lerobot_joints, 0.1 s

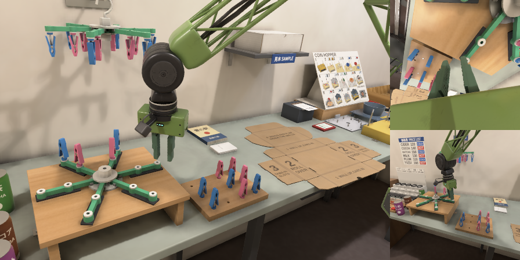R joints -8 36 94 -9 51 -71, 879 83 136, 0 -12 -99, 100 -10 1, 25. Torso joints 553. Base. Camera 751 712 497, 8 -92 -40, -99 -11 7
{"j1.pos": -7.8, "j2.pos": 36.5, "j3.pos": 94.0, "j4.pos": -9.0, "j5.pos": 51.0, "j6.pos": -70.7, "grip.pos": 24, "t1.pos": 552.8, "forward.pos": 0.0, "left.pos": 0.0, "turn_left.pos": 0.0}

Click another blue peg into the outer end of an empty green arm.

{"j1.pos": -6.0, "j2.pos": 33.6, "j3.pos": 102.2, "j4.pos": -3.8, "j5.pos": 46.3, "j6.pos": -51.8, "grip.pos": 24, "t1.pos": 552.8, "forward.pos": 0.0, "left.pos": 0.0, "turn_left.pos": 0.0}
